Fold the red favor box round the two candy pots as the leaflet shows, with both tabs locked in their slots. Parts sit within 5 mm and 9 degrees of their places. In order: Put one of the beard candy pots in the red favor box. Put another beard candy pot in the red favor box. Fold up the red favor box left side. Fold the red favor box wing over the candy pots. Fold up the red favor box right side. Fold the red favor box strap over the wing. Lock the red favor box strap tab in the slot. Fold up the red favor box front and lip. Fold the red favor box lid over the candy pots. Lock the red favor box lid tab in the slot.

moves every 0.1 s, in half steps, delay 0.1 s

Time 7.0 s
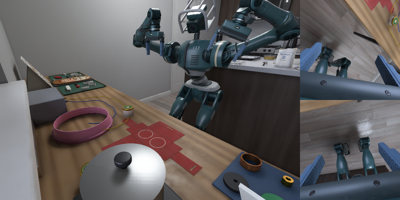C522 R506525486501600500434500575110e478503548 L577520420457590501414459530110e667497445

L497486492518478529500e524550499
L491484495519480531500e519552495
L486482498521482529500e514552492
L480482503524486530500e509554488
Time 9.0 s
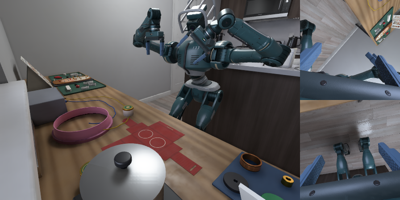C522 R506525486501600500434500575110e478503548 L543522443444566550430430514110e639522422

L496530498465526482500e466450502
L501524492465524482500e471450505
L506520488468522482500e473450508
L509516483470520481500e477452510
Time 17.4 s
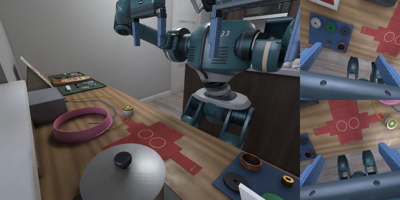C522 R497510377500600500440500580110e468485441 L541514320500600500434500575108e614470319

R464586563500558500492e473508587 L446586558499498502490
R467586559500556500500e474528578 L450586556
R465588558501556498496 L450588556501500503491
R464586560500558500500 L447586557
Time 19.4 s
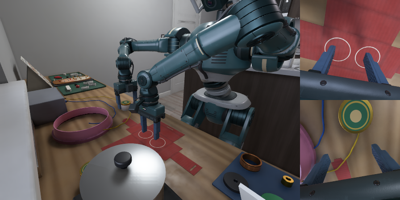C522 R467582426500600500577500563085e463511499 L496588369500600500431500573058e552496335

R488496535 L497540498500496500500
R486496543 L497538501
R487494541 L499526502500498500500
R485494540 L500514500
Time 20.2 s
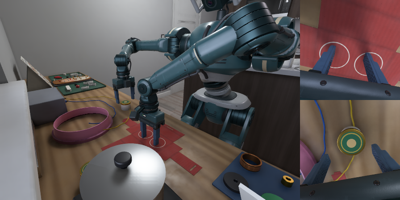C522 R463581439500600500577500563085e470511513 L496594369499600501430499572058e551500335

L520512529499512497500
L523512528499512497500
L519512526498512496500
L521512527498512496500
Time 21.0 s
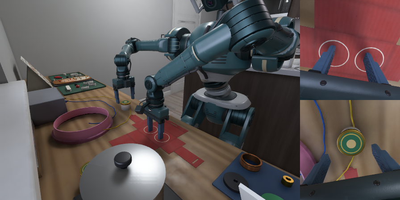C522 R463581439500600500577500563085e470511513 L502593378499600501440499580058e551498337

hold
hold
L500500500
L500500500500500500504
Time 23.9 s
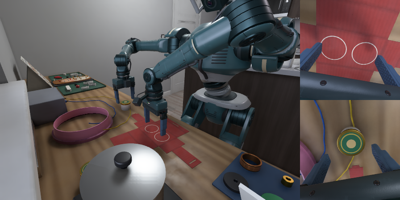C522 R463581439500600500577500563085e470511513 L501587381500600502447499585108e551495338

hold
L495498492499498502500
L467488461493496508500
L436478428488492516492e505484499
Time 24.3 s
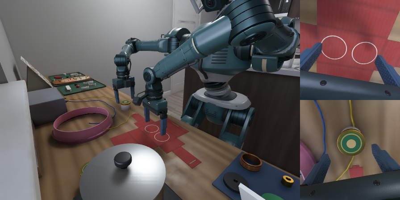C522 R463581439500600500577500563085e470511513 L501587381500600501446499584108e551495338

L422474413486490519500e505486499
L423472411484492518488e502494501
L423472411484492518500e498498503
L421474410483492520494
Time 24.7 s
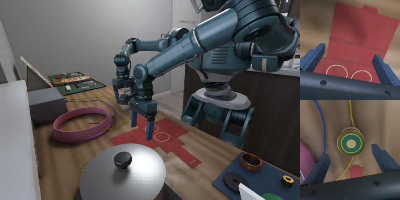C522 R463581439500600500577500563085e470512513 L485582363488599491441500581096e551493337

L420480412486492519500
L422486413488492516497
L424494414489494514500
L426502418489494514497
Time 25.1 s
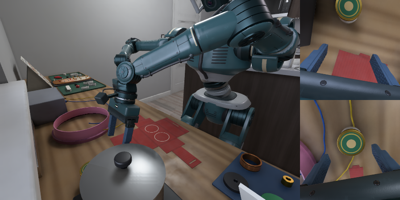C522 R463581439500600500577500563085e470511513 L468577343476595479436501577087e549496339

L431512428491496511500
L440518440493498508500
L465514465496498507500
hold
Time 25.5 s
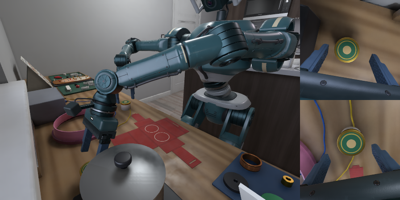C522 R463581439500600500577500563085e470511513 L454579326470591472433501574084e543509346

R500500500 L498502499
hold
L499502502
hold
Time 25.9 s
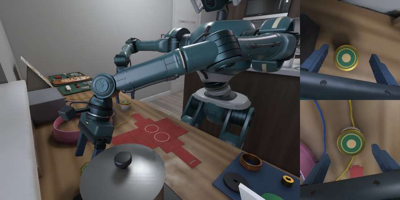C522 R462581439500600500577500563085e470511513 L453580324468590471432500574084e542511347

hold
hold
L499500502
hold
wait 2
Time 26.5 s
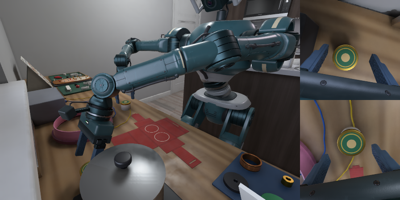C522 R462581439500600500577500563085e470511513 L453580325468590471433500574084e542511347

R495500516 L501524494
R491500527 L502546489500500500492
R492500521 L501554494
L499548497
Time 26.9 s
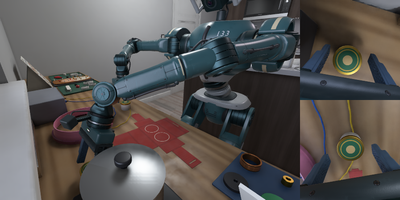C522 R461581443500600500577500564085e472512516 L453587323469591471432500574075e542515348

L500532500
hold
hold
R500522500500500500497
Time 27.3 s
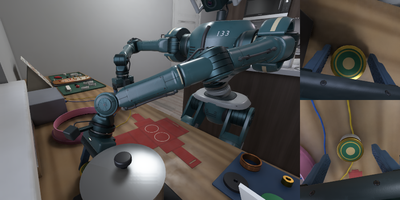C522 R461581443500600500577500563085e472512516 L453592323469590471432500574076e541520350

R500544500500500500491
R500552500
R500546500e492504490
R502528501e495500492
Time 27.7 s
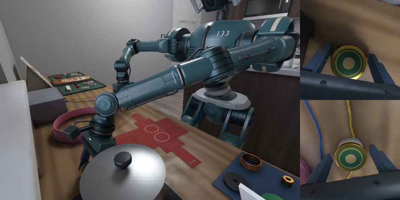C522 R461590443500600500577500563076e471513515 L453592323469590471432500574076e541520350

R500508500e498498496
hold
hold
R500500500500500500495 L500500500500500500495
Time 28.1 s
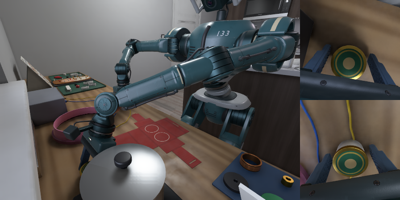C522 R461592443500600500577500563076e470513514 L453592323469590471432500574076e541520350

hold
R500500500500500500495 L500500500500500500495
L500500500500500500495
R500500500500500500495 L500500500500500500495
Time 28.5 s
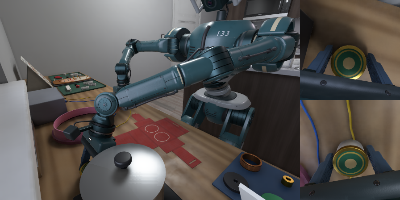C522 R461592443500600500577500563066e470513514 L453592323469590471432500574065e541520350

L500500500500500500495
R500500500500500500495 L500500500500500500495
L500500500500500500495
R500500500500500500495 L500500500500500500495
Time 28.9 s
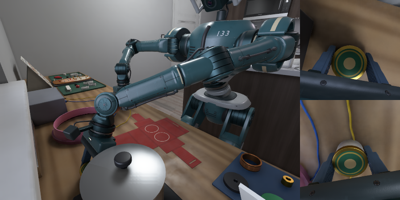C522 R461592443500600500577500563057e470513514 L453592323469590471432500574057e541520350

hold
hold
L500500500500500500495
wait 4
L498502499
hold
L500502500
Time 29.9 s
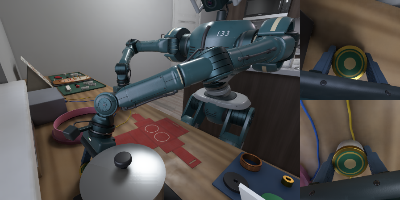C522 R461592443500600500577500563057e470513514 L453592323469590471432500574056e541520351

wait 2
R507470492500502500500 L509468508
R517442480500504500500 L522440518
R529446464500506500500 L540442531500502500500
R539466451500510500500 L557466549
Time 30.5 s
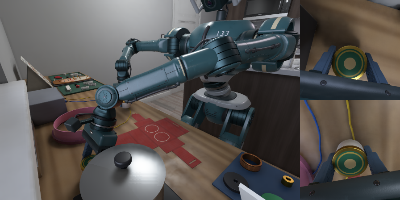C522 R463586441500600500578500562056e470512514 L455586325468590471432500574056e544512345

R548488440500512500500 L568484558
R549500438500512500500 L575492566501502498500
R530504462 L578498568
R511502486 L580502572501502498500e524464484
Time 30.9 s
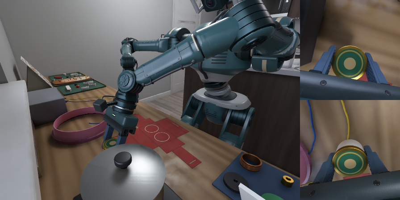C522 R473582429500600500583500556057e464511502 L469580338468590472434500575056e551496337

L581502575e522478483
L578502575502502501500
L578504573
L575506569501502498500
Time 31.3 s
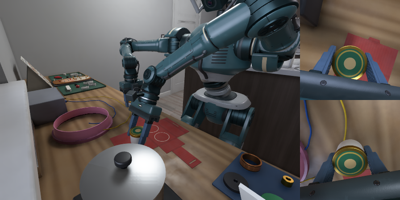C522 R474582427500600500584500555057e463511500 L486581354467590472435500576056e556490334

L570508566
L563514559500502500500
L546528544
L531536530
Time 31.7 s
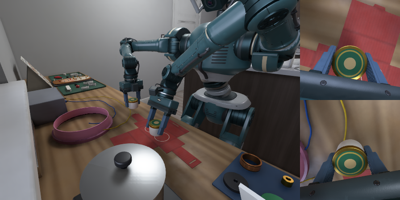C522 R474582427500600500584500555057e463511500 L501582368467590473436500577056e555487335

L514524515
L504508505
hold
hold
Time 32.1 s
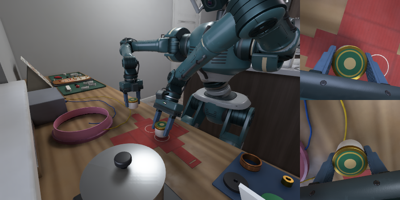C522 R474582427500600500583500555057e463511500 L505588372467590473436500577056e553491337

L501508498
L501516498
L500518500
L500514500
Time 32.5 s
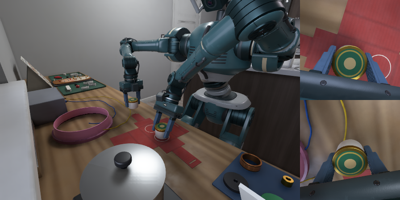C522 R474582427500600500583500555057e463511500 L506590372467591473436500577056e552492337

hold
L500502500500500500523
hold
hold
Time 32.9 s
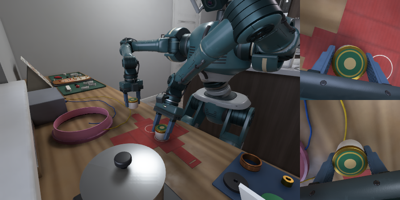C522 R474582427500600500584500555057e463511500 L505591372467590473436500577064e552493337

hold
hold
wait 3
L501494498
L505468489501502498500e518466494
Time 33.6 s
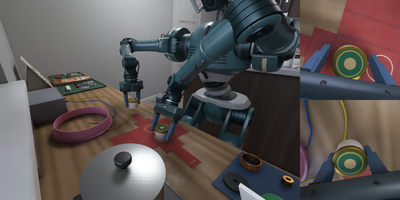C522 R474582427500600500583500555057e463511500 L505591372467590473436500577079e552493337

Re500492500 L509444477503502495497e536446482
L516448465507502492500e549454469
R500498500 L522466455509502489495e554472460
L526486446511502486500
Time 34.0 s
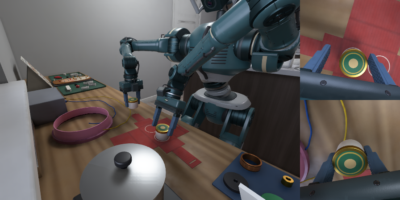C522 R474582427500600500583500555057e463510500 L508582368469592476438500578076e559485333

L528500442510504483495
L525508443511504481500
R504500493 L520512447513504482495
R523500465 L515514453513504482500
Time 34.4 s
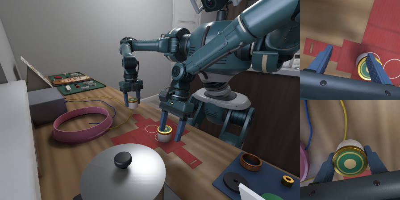C522 R474582427500600500583500555057e463510500 L513581355480597485440500580068e570484324

R542500434 L509516459513504482495
R551500419 L505516465513504482500
R552500417 L502514473513504482495
R551502423 L499514483510504487500
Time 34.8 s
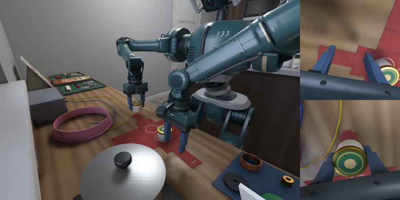C522 R482582415500600501583500555057e459511485 L516584346493600496442499582058e576489319

R548506429e497502405 L499514490506502490495
R542512434 L500510496
R537520438 L499502497501500498495
R534528448
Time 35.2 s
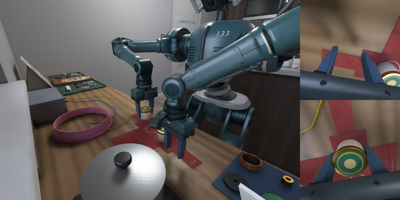C522 R492583399500600501584500555057e458512463 L515587343501600502444499583048e575493318

R528530458 L500500500499500502495
R514520476
R504506493 L500500500500500500495
hold
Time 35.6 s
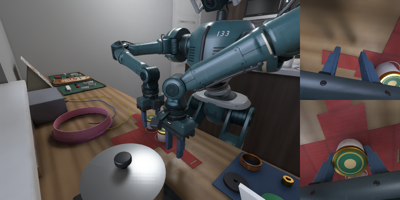C522 R498589390500600501584500555057e460516452 L516587343500600501444499583038e575493318

L500500500500500500495
hold
L500500500500500500495
hold
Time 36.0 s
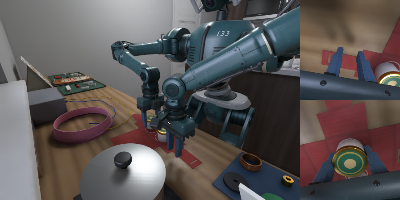C522 R498589390500600500584500555057e460516452 L516587343500600501444499583028e575493318

L500500500500500500495
hold
L500500500500500500496
R502504497
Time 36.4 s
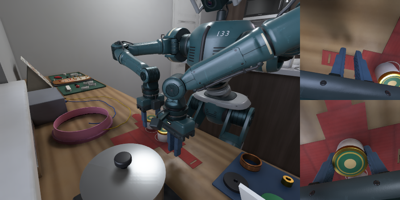C522 R498589390500600500584500555057e460516452 L515587343500600501444499583018e575493318

R504510493
R504512493
R502512497
R500508500
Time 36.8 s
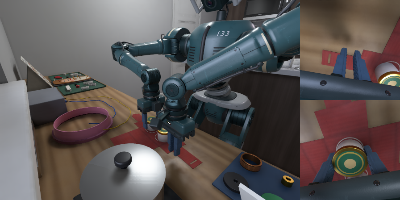C522 R499591389500600500583500555057e460517451 L515587343500600501444499583014e575493318

R500504500500502500524
hold
R500500500500500500500
hold
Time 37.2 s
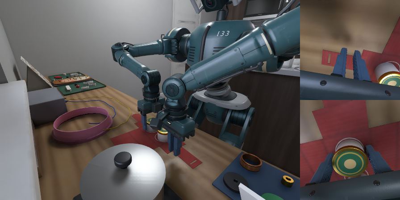C522 R499592389500600500584500554069e460517450 L515587343500600501444499583014e575493318

hold
hold
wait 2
R499500502498500499500 L501500503502500501500
R498502503490500494500 L502504515512500507500
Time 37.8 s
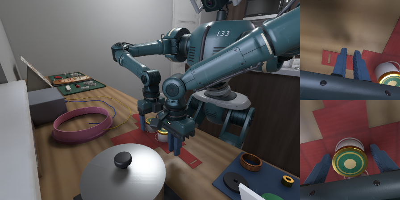C522 R499592389500600500584500555081e460517450 L515587343500600502444499583014e575493318

R497504505479500488500 L504508533524500514500
R496502507475500483500 L504510540528500519500
R495502509475500483500 L504510540530500520500
R495502509475500483500 L504508540528500519500
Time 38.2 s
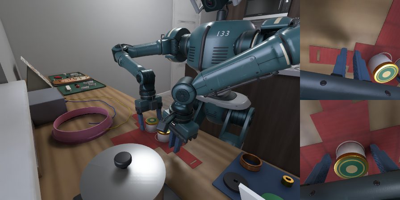C522 R498592390510598485584500554081e458519461 L516588350489598518445479581014e581497314

R495504509475500483500 L506508541527500517500
R497508505483500490500 L504510540522500513500
R501514503495500497500 L503514537514500508500e504514498
R500512500 L503510523507500504500
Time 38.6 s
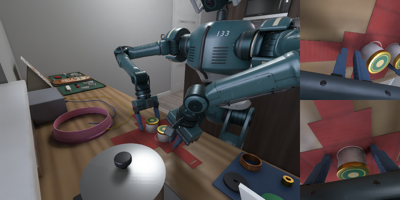C522 R497593391519594471584500555080e458523474 L517590358478591535448459575014e589505310

R500510500
L500500500
hold
hold
L495500504
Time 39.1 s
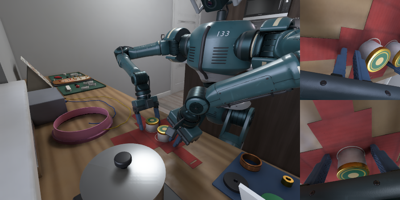C522 R497593391519594471584500555080e458523475 L517591360477590537449457574014e588505310

L490500508499498502500
L489500510
L492500509
L492500509
